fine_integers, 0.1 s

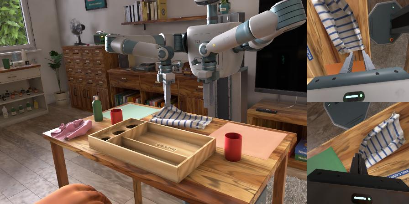R 450 -85 75, 0 0 -100, 56 83 0, 2. L 403 127 92, 0 0 -100, -100 -2 0, 35. Base. Camera 1450 696 460, -72 -63 -28, -64 76 -6
44999,-8496,7542,9239,29989,10,189,40324,12662,9225,-22375,22041,-24,3464,0,0,0

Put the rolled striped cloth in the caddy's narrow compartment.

43505,-9424,7922,12227,28992,-15,295,40317,12683,9212,-22366,22050,-24,3464,-10,-4,-1
